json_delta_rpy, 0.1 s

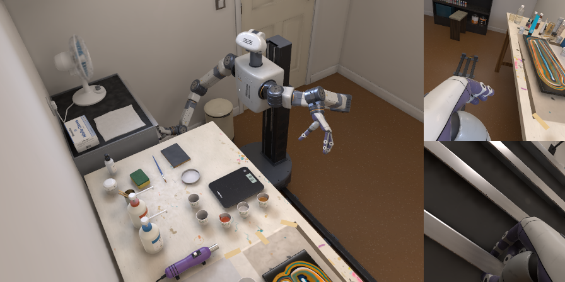R 691 -290 66, 94 -1 -34, 34 0 94, 9, tips 16 29 124, 15 63 125, 6 44 72, -10 41 64, -21 39 58. L 239 699 556, 72 20 -67, 32 -94 7, 96, tips 15 12 123, 21 -106 124, 4 -106 125, -13 -107 122, -28 -104 102. Base. Camera 1068 1467 1614, -31 -67 -68, -87 49 -8

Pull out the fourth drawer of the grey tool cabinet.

{"right": {"position": {"x": -4.6, "y": -0.4, "z": 0.1}, "rotation": {"roll": 0.0, "pitch": -0.2, "yaw": 0.5}, "grip": 0.00, "middle": {"middle_x": 0.0, "middle_y": 0.1, "middle_z": -1.1}, "ring": {"ring_x": 0.0, "ring_y": 0.0, "ring_z": -2.2}}}
